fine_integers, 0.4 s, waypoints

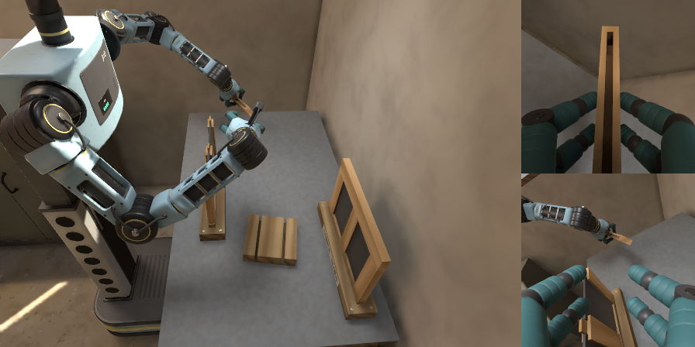R 468 -35 339, -4 92 -38, 89 -14 -43, 39, tips 19 -28 131, 19 27 131, -19 27 131, -19 -27 131. L 450 447 121, 24 56 -80, 76 40 51, 13, tips 19 15 130, 19 -14 130, -19 -15 130, -19 15 130. Base. Camera 452 -759 880, 7 70 -71, 100 -8 3
46785,-3514,33925,-17128,-10822,-6786,3885,1858,-2796,13127,1857,2709,13080,-1857,2708,13080,-1857,-2711,13080,45045,44749,12131,-13781,-25807,-9838,1297,1850,1483,12959,1857,-1434,13016,-1857,-1464,13038,-1857,1457,12991,0,0,0

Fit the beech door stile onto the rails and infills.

52008,-392,36518,-19521,-7242,-3079,4037,1858,-2840,13133,1857,2822,13095,-1857,2821,13096,-1857,-2824,13095,49407,34433,17844,-14965,-29447,-13377,0,1854,-1020,11657,1857,2335,10335,-1857,2349,10337,-1857,-2321,10309,3,-6,1
